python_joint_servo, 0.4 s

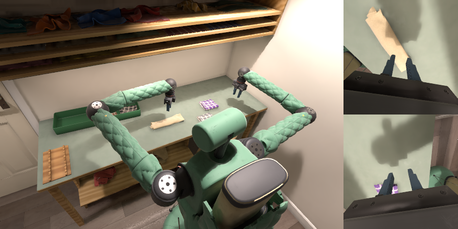R joints 126 89 -115 107 94 -100 -76, 601 -667 132, 0 0 -100, -100 -7 0, 39. L joints 103 22 -94 106 101 -88 -52, 683 -78 127, 1 1 -100, 72 -70 0, 30. Torso joints 455. Base. Camera -263 420 1045, 64 -36 -68, -45 -89 4
right.servo_j([2.193, 1.551, -2.004, 1.867, 1.634, -1.744, -1.326])
right.gripper.move(0.039)
left.servo_j([1.795, 0.392, -1.645, 1.844, 1.758, -1.530, -0.900])
left.gripper.move(0.030)
torso.move(0.455)
base.move(0.000, 0.000, 0.000)

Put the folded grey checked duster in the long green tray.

right.servo_j([2.194, 1.550, -2.004, 1.868, 1.634, -1.745, -1.325])
left.servo_j([1.791, 0.371, -1.639, 1.850, 1.757, -1.521, -0.831])
